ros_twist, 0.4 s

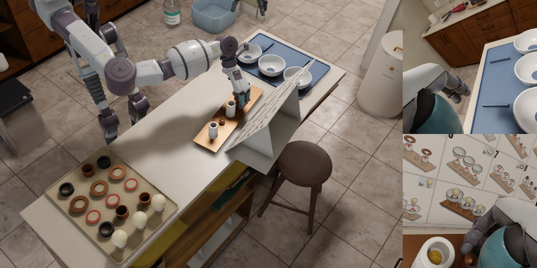R 711 290 43, -1 2 -100, 97 -25 -2, 17, tips 20 39 153, 34 75 154, 9 78 154. L 382 612 194, 0 0 -100, -70 -71 0, 119, tips 22 14 152, 34 -130 153, 9 -130 155. Camera 1557 -551 1267, -50 38 -78, 60 80 0

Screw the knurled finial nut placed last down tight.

right_twist: {linear: {x: -0.002, y: -0.003, z: -0.001}, angular: {x: 0.00, y: 0.01, z: 1.63}}
right_gripper: {position: 0.021}
right_thumb: {thumb_x: 0.001, thumb_y: -0.006, thumb_z: 0.002}
right_index: {index_x: 0.000, index_y: 0.005, index_z: 0.000}
right_middle: {middle_x: 0.000, middle_y: 0.007, middle_z: 0.001}
left_twist: {linear: {x: 0.000, y: 0.000, z: 0.000}, angular: {x: 0.00, y: 0.00, z: 0.00}}
left_gripper: {position: 0.119}
left_thumb: {thumb_x: 0.000, thumb_y: 0.000, thumb_z: 0.000}
left_index: {index_x: 0.000, index_y: 0.000, index_z: 0.000}
left_middle: {middle_x: 0.000, middle_y: 0.000, middle_z: 0.000}
